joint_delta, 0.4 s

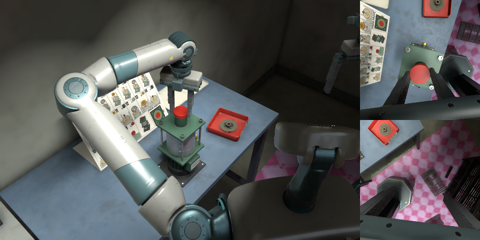R joints 147 55 -114 108 -53 104 -130, 455 -345 418, 1 0 -100, 0 -100 0, 128. L joints 125 39 -104 108 -62 91 39, 535 194 310, 1 0 -100, -44 -90 0, 52. Torso joints 618. Base. Camera -313 318 1088, 71 -10 -69, -14 -99 0

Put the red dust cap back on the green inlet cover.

R500499500499500500500500 L495503499504495496501490 B500500500
